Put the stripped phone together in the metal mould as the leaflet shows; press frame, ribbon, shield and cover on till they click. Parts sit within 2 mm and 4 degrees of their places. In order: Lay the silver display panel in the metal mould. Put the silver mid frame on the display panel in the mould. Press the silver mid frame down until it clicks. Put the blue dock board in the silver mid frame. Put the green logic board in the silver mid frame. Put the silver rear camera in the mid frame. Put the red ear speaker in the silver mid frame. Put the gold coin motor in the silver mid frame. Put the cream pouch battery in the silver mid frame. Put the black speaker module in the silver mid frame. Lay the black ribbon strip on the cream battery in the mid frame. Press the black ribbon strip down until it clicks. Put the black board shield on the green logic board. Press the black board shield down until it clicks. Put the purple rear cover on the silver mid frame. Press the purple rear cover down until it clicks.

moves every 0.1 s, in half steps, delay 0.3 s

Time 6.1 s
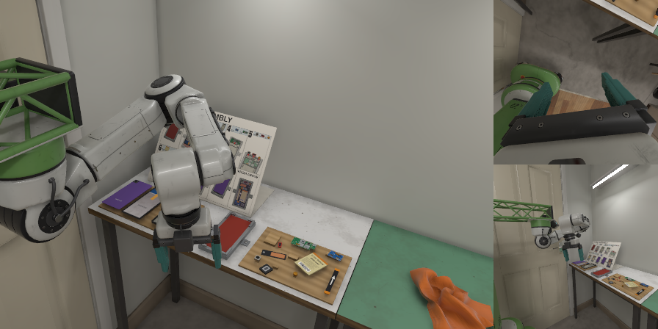C530 R481648405510599512599489506094e459589479

hold
R500496500
R500484500e500486500
R500470500e500470500
R500458500e500458500
R500450500e498452499
R500448500e498452499
R500450500e500454500
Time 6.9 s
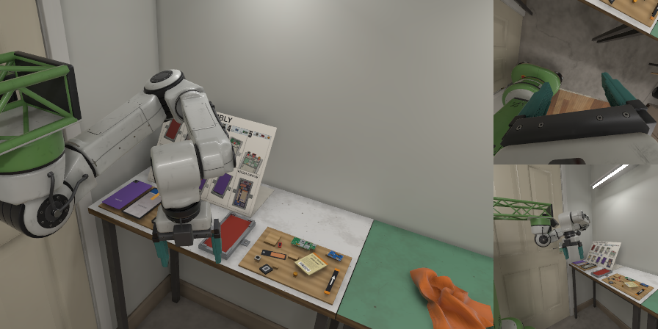C530 R481642405510599512599489506094e459583479

R500452500e500454500
R500454500e500454500
R500456500e500454500
R498456499e500456500
R498456499e500458500
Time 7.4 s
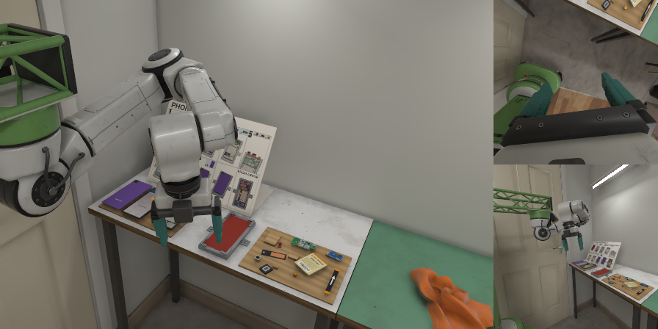C530 R481629405510599512599489506094e458571479

R500458500e500458500
R501460498e503458499
R501466498e503460499
R500478500e502472501
hold
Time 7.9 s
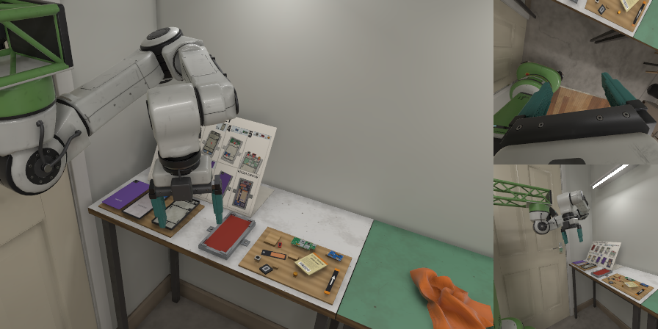C530 R481618405510599512599489506094e459559479

hold
hold
hold
hold
hold
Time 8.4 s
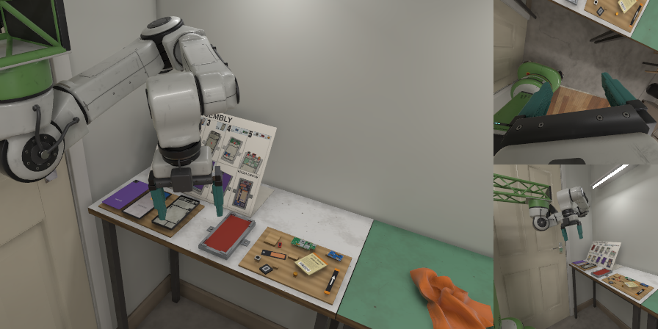C530 R481615405510599512599489506094e459556479

B499497502
B498489505
B497480509
B497472513
B496465517
B494458519
B494453522
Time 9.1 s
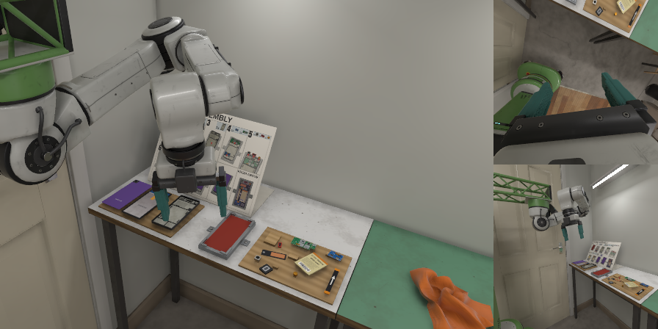C530 R484615404510599512599489508094e462556477

B494450524
B493448524
B493447524
B494449524
B494452523
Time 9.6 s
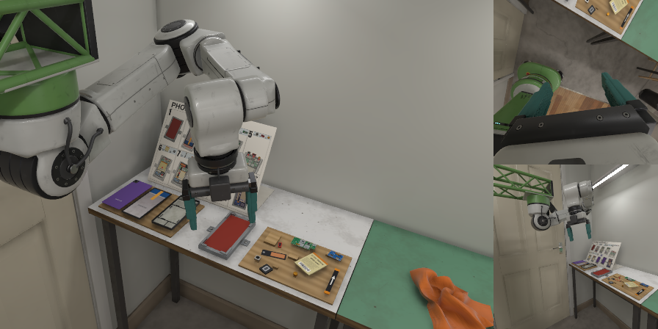C530 R499615399509599513598489516094e471556470

B494457520
B495462517
B496469514
B497477511
B498486507
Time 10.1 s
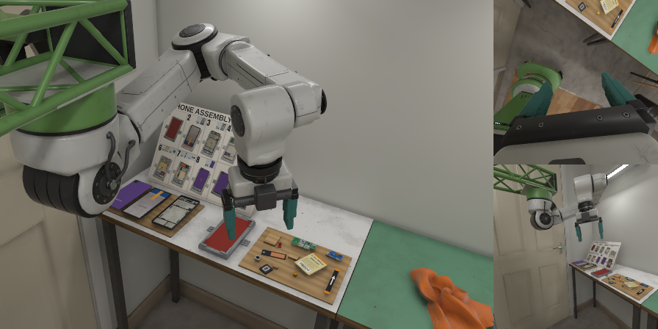C530 R515615395508599514597489524094e481556463

hold
hold
R499500504
R496504522502504501500
R490510548504510501500
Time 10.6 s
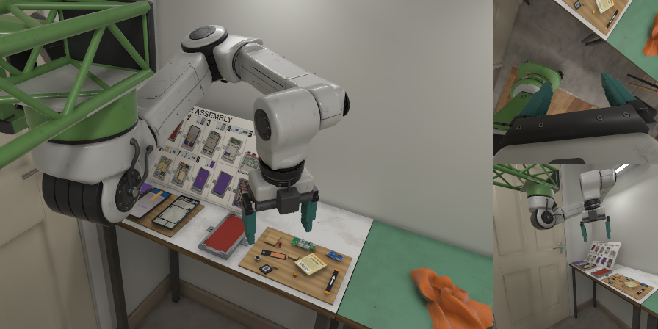C530 R520615394507599514596489527094e483556462

R484516573504516500500
R479518589506520500500
R476520598506520500500e386534532
R477522601506520500500
R479522601508520501500
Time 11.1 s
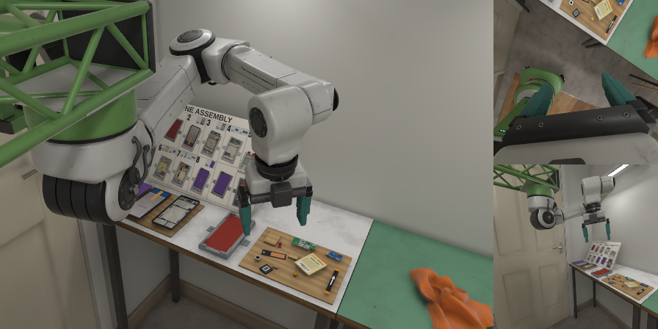C530 R518618406508598516598489518094e468562469

R479520600508520501500
R478520599508520501500
R477520601508522501500e404526492
R478520599507522503500e412520488
R478520599507520503500e422522486
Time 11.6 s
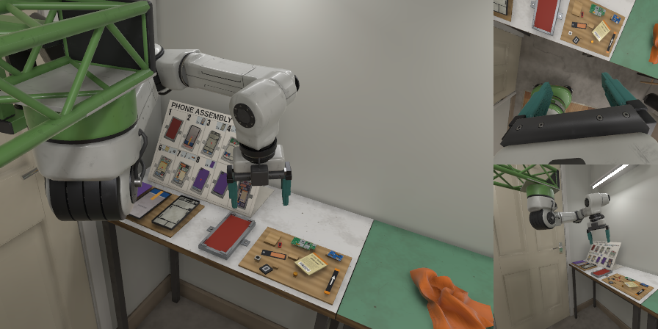C530 R512623432511597520599489499094e440572472

R478520599508520501500e429522482
R477522601510520502500e434520482
R478520599509520504500e448516484
R479520600509520504500e458528485
R478522599509520504500e462548487
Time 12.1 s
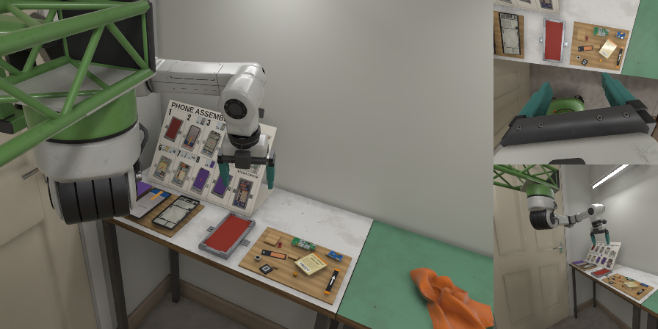C530 R507629458513596524598492480094e419578469

R479526595507520503500
R481534585507518503500
R484548573507516503500
R488560558506512500500
R492568542504508500500
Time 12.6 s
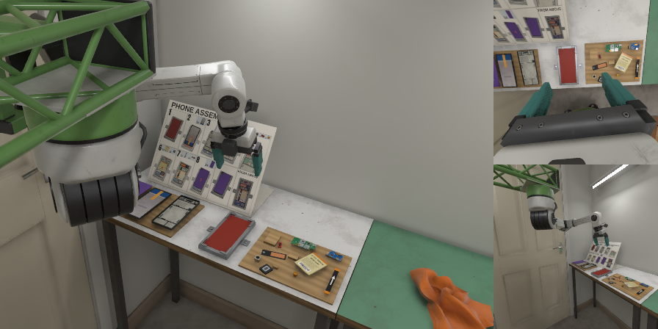C530 R501635484514595528593497463094e410587465

R494570526502504501500
R497568514502502501500
R498556506502502501500
R499540502
R500520500
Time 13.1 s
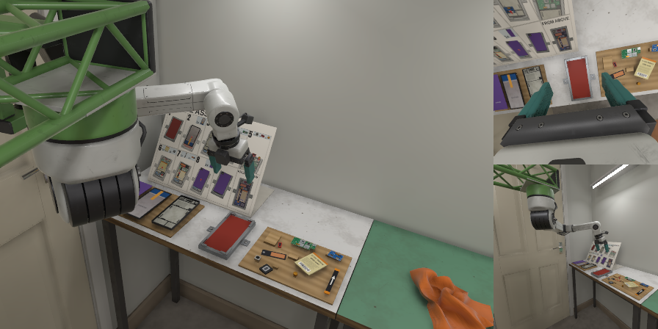C530 R498652496515594530589500455094e408598463

hold
hold
hold
hold
hold
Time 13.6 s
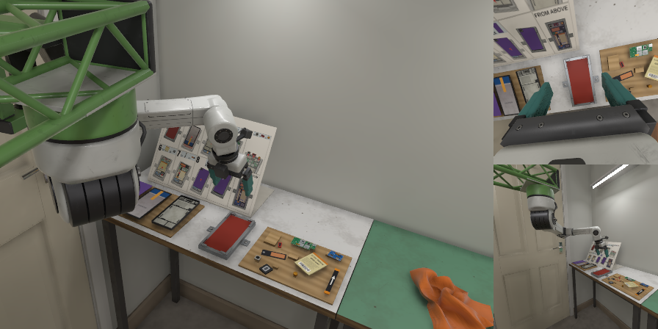C530 R498659497515594530589500455094e408601463

hold
R500498500
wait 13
R487500506493482495486
R472504510488464493500
R455508516480446490500
R447510520478434491500
R441508524476428490500e482514486
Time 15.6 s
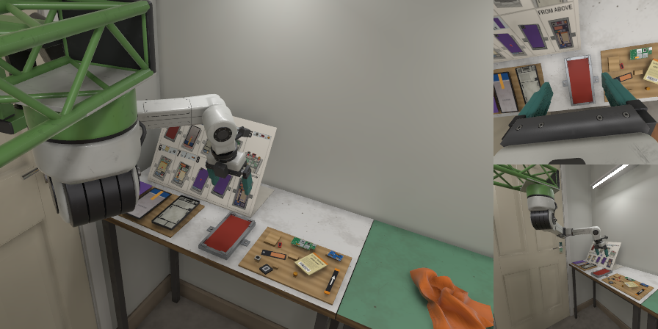C530 R495660498514595528594496466094e407602462

R444510523477428493500
R441510524478426496500
R444510523480426496500
R442508522481426499500
R441508524482426501500
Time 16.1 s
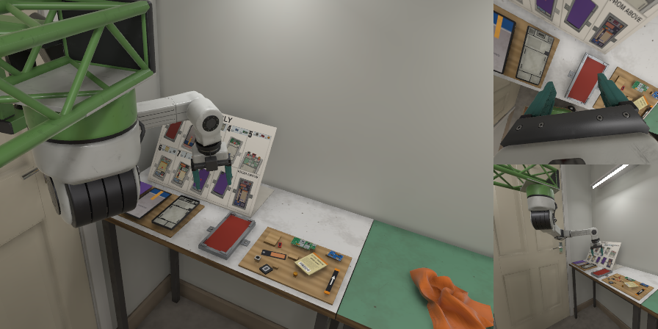C530 R481662504508599515595488530080e402607458

R443508524483426504500e498500499
R444510523483426506500e500498500
R442510522484426507500e500498500
R441510524487424510500
R443510524488424513500
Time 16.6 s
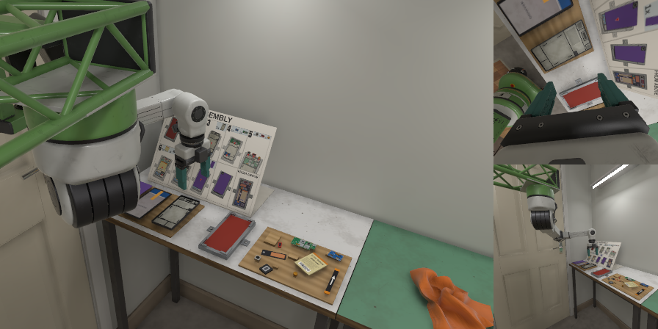C530 R466665510501600501555499584080e401609457

R444508523488426514500
R442508522490426515500
R442510522491426518500
R444512523490428520500e518488514
R444512523491428522500
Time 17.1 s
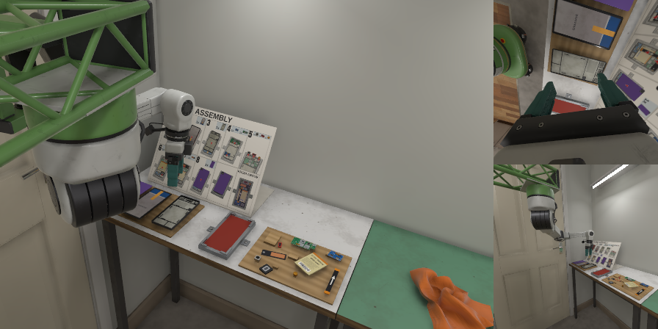C530 R450667516494599488489511599080e403609458

R441516524495428524500
R444524523494428526500
R446540521496434526500
R456552519497444523500
R470552511500466515500
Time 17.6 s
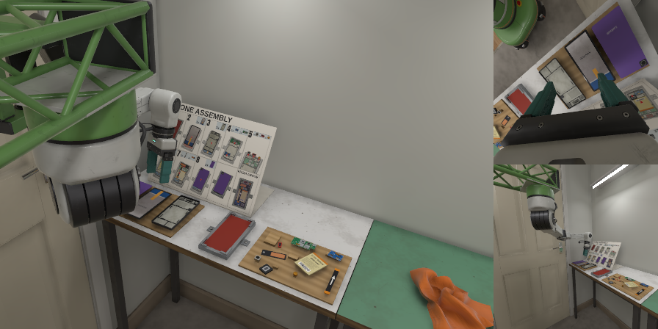C530 R435672522487596474428509569080e410607462

R485542505501484509500
R496524500
hold
hold
R500498500500500500500
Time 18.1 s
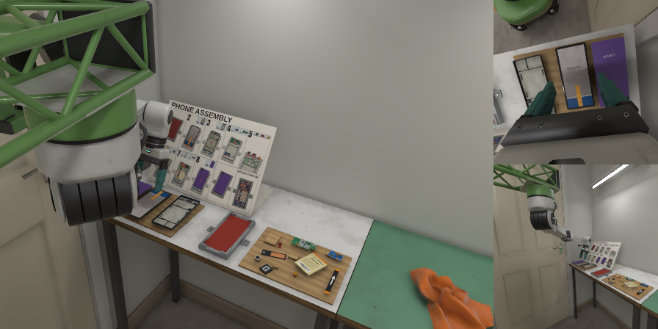C530 R429683525484593468411500546080e419610465

hold
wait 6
R499514493
R497530486
R497544481
R497546480
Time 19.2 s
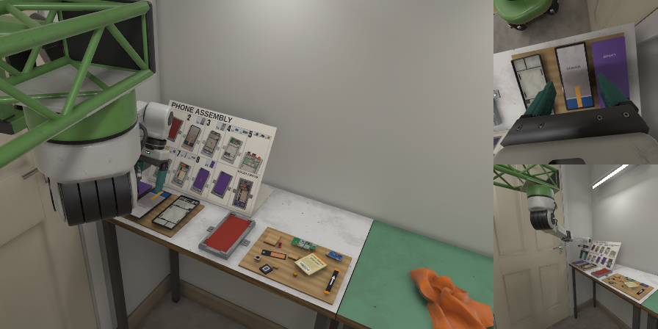C530 R429683525484594469411500546080e419611465

R497538486
R499526493
hold
R500504500
hold
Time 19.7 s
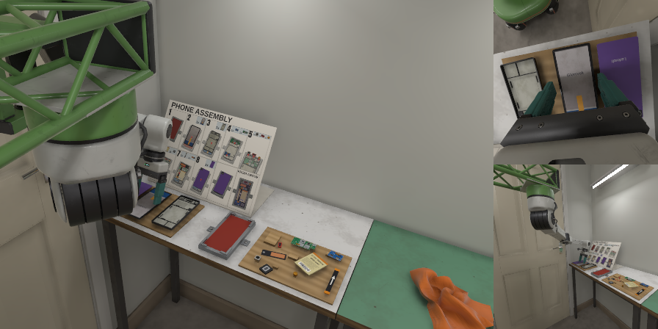C530 R428693521484593468411500546080e417617462

hold
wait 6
R500504500
R500508500
hold
hold
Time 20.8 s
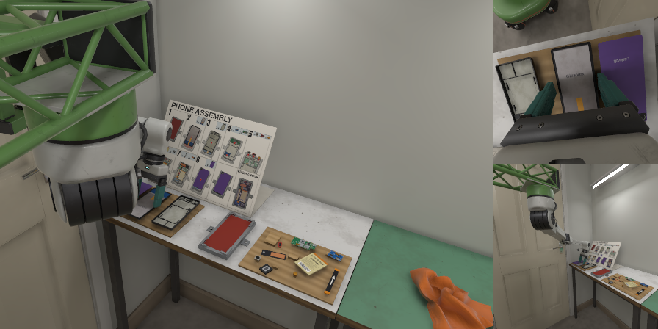C530 R428695521484593469411500546080e418617462

hold
R499500497501500498497
hold
R500498500
R502498501
hold
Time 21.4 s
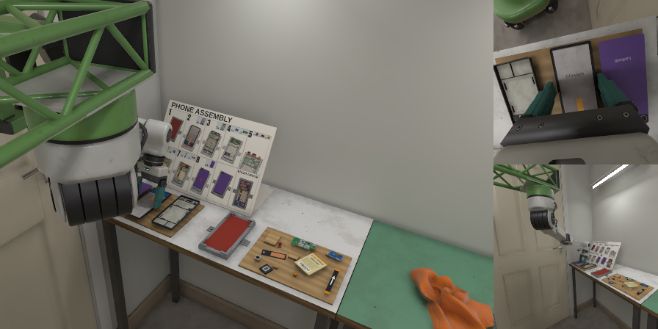C530 R428696521484594469411500546080e417618462

R500500500499500502497
hold
hold
hold
hold
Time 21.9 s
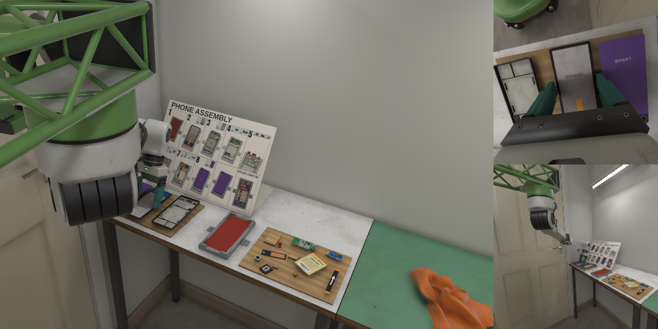C530 R428695521484594469411500546075e418617462

hold
R498490499
R501478498500504500500e486486498
R513458494501518498500e473478498
R530446490500536500500
R543452483500554500500
R553468480500566500500
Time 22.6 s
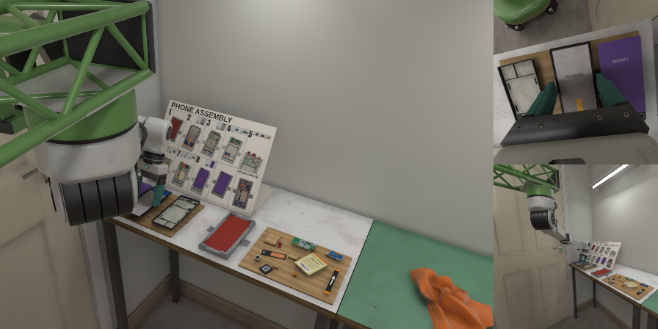C530 R429691520482594469414500550075e415615462

R556482477500572500500
R559492476498574499500
R556496477498574499500e495488502
R556498477500574500500
R558498478500574500500
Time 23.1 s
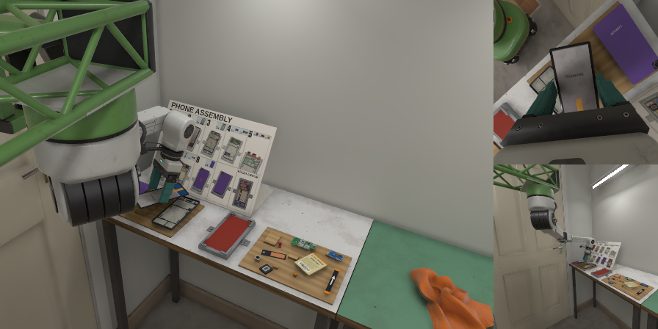C530 R442684515468594484456500590075e410612461

R558500478500574500500
R558500478500574500500
R556498477500572500500e499484504
R558498478499572497500e501478507
R558498478499574497500e500484504
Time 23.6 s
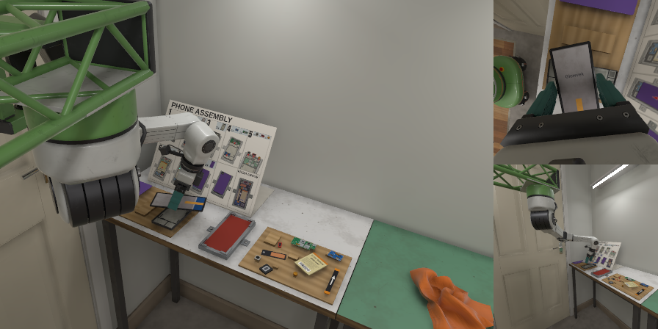C530 R457684509465593508522500598075e410610461

R556500477500574500500e500486504
R556498477500572500500e500484504
R558498478500572500500
R558498478500574500500
R557502476500574500500
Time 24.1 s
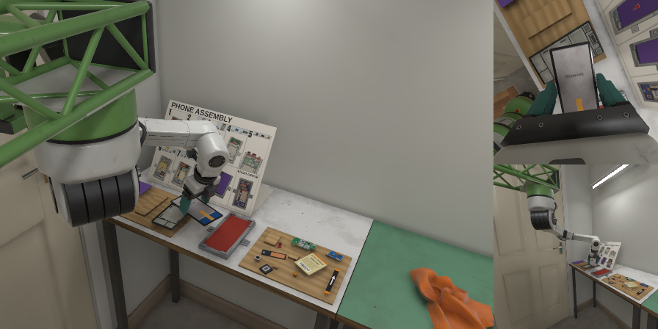C530 R472684503477594527578500563075e410605463

R558502478501574498500
R558504478499574497500
R556508477498574499500
R554522479500570500500e512492507
R549532481500564500500
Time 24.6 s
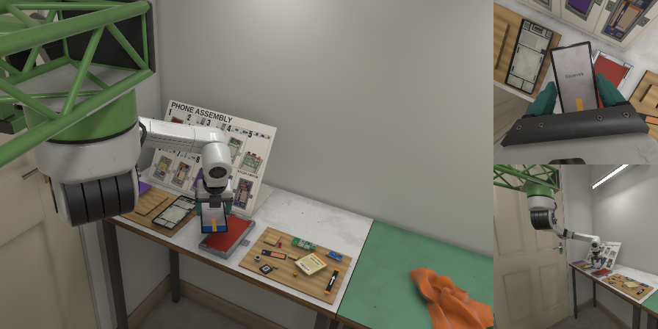C530 R487684498500594535600500501075e410602464

R533536487500544500500
R518534492501522498500
R505522498
hold
R498498499500500500500
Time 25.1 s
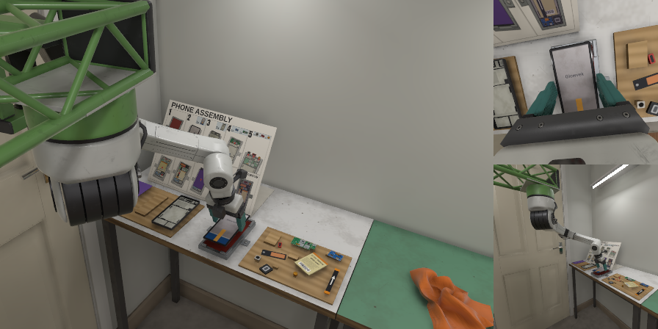C530 R498692494515594532590500456075e414603465

hold
hold
R500500500
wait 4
R500498500503500499500
R501498503508500497500
R500502500
R500506500
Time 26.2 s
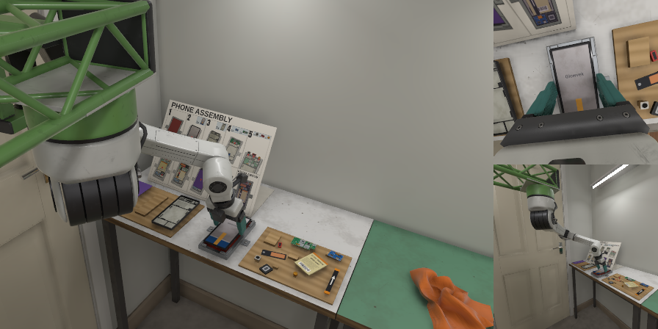C530 R498693493516593532589500455075e414604465

R500506500
hold
R499502497
hold
R499502497497498501500
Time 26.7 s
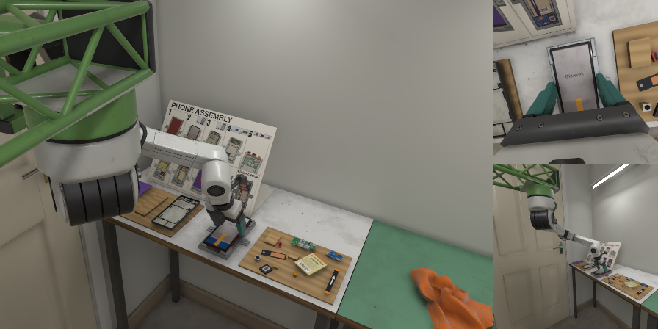C530 R498694494517592535589500455075e413605464

R499504497
R500506500495500502500
R500506500
R500504500497500501500
hold
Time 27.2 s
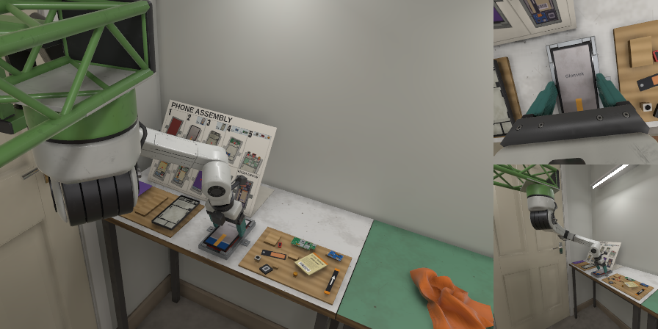C530 R498695493516593534590500456075e414605464

R500500500
hold
hold
R500500500499500502507
hold
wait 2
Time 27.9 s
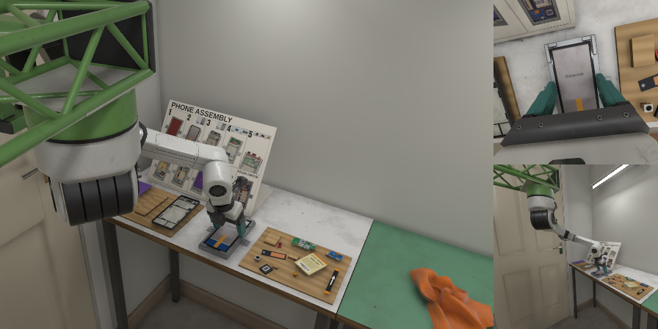C530 R498696493516594532590500456075e414606464

hold
hold
hold
hold
hold
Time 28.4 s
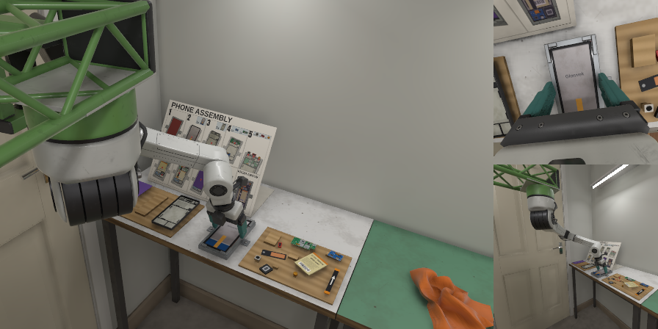C530 R498696493515594531590500456082e415606465

hold
R500494500
R497484501
R488460504
R472442510
R447444520
R425462530
R410480535498498499500e428492460
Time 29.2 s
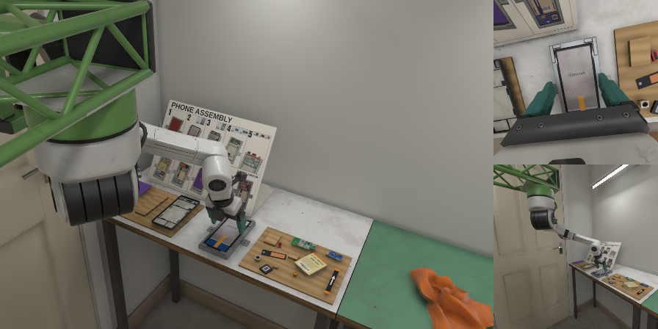C530 R495688494515594532590501456082e411601464

R403492537e423512450
R403498537
R405500537500498500500
R409502534499498502500
R416504531
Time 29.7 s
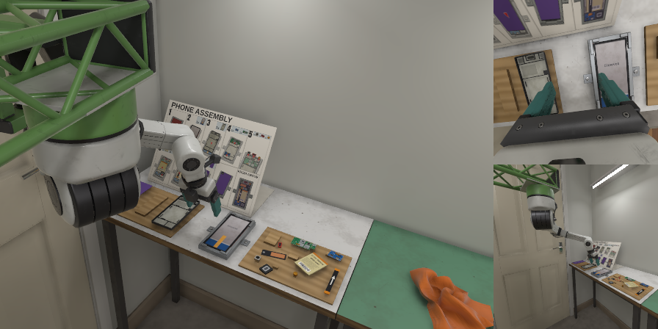C530 R472683503515594531590500456082e393598454

R438508525
R462510515
R483508506
hold
hold
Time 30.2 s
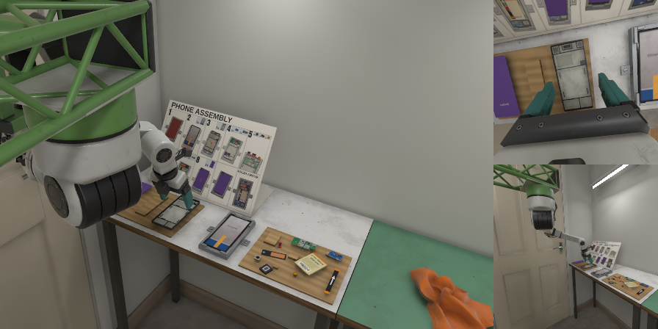C530 R454685510514594531590500457082e385598447

hold
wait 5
R504516510
R510532519
R510540517
R508534512500498500500
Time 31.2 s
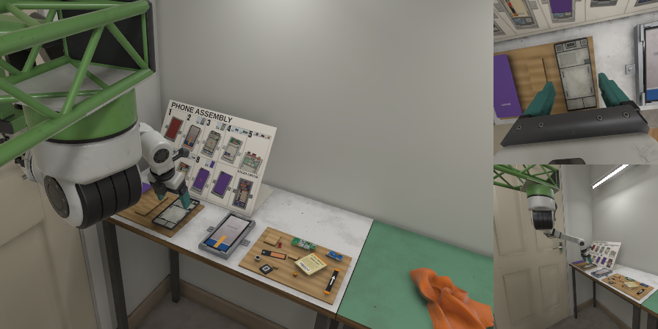C530 R453685511514594531590500457082e385599447

R503526508
R503520503
R500510500
hold
hold
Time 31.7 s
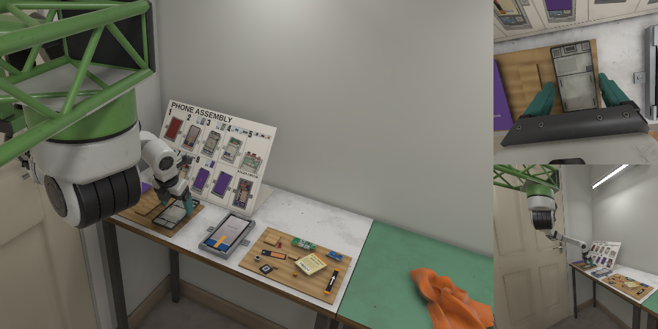C530 R455694515514594531591500458082e389605449

hold
R500500500500500500497
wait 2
R500498500500500500497
R500498500500500500497
R500498500500500500497
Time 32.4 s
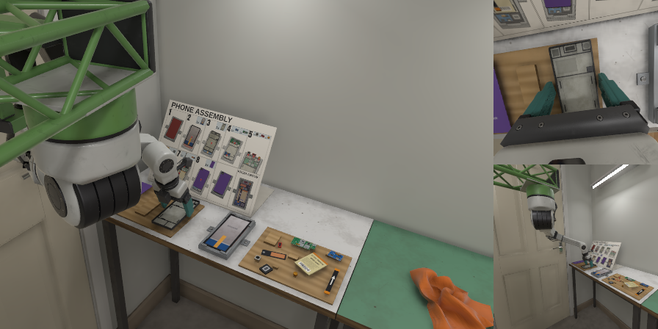C530 R455695515514594531591500458079e389605449

R501500498500500500497
hold
hold
R500500500
hold
hold
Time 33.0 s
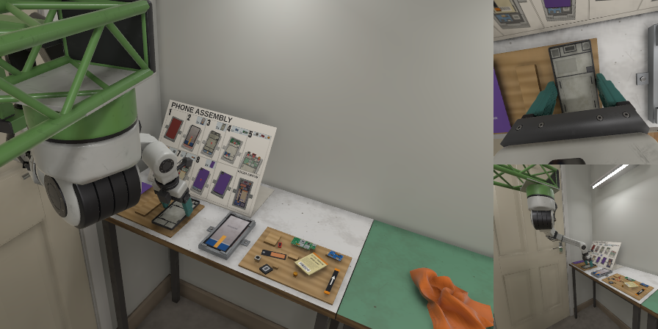C530 R455695514514594531591500458075e389605449

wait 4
R500492500
R503480499
R519462490e501470509
R540454481500502500500
R564462470
R581478459
R592490453500502500500
R595496452
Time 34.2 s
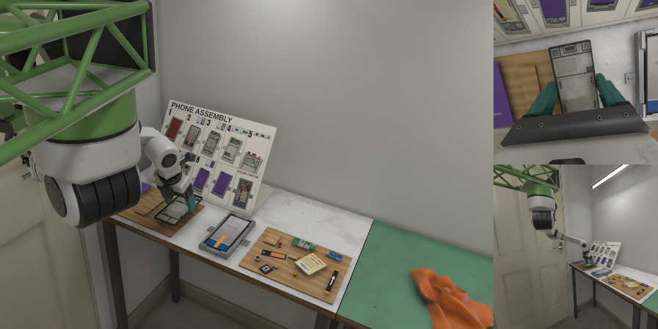C530 R461688512514594531590500457075e390600452

R592500453500502500500
R590504454
R581514459500502500500
R571524464e555520524
R546530476
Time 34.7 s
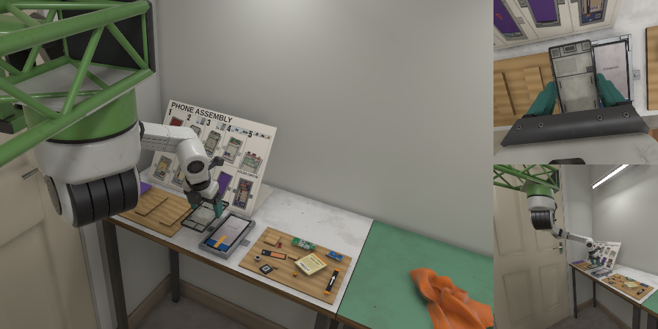C530 R484686500514594531590501456075e403602460

R524530488
R509518495
hold
hold
R500500500
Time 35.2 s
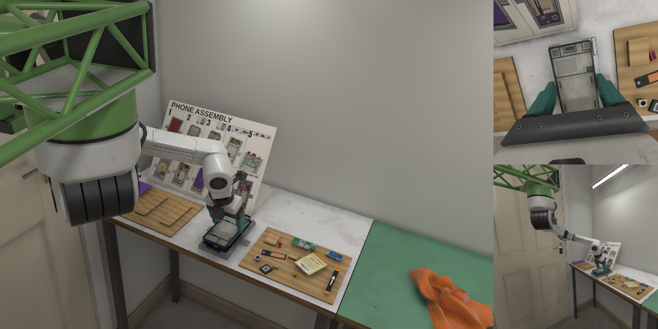C530 R497693493515594530590500456075e413607463

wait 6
R500502500
R500504500
R500506500
R500506500
hold
hold
